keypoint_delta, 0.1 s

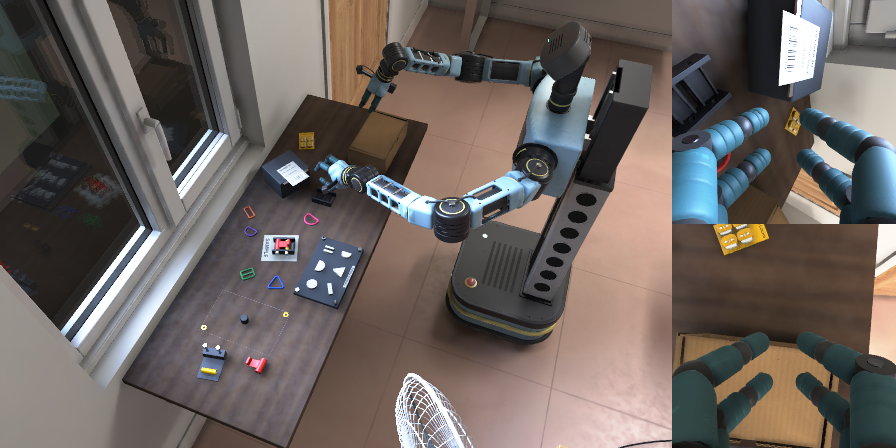R 78 1277 1496, -36 93 11, 30 0 95, 20, tips 18 -19 131, 19 17 131, -19 17 131, -19 -17 131. L -67 1329 1232, -56 53 64, -38 -85 37, 22, tips 19 19 131, 19 -19 131, -19 -19 131, -19 19 131. Base. Camera 1439, -2 79 61, 100 2 0

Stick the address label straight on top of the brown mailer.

R500500500499500496501500505t500499500i500502501m500502501r500498500 L465512465498473511493485512i500500500m500500500r500500500 B500500500
